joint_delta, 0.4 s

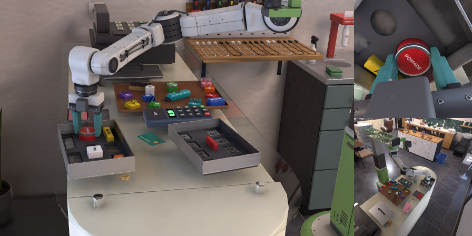R joints 27 79 -95 79 80 -83 -14, 948 65 1040, 0 0 -100, 92 -39 0, 55. Torso joints 586. Base. Camera 951 1457 1660, -18 -90 -38, -98 19 3

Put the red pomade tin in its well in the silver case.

R498494498494495505498515 B500500500
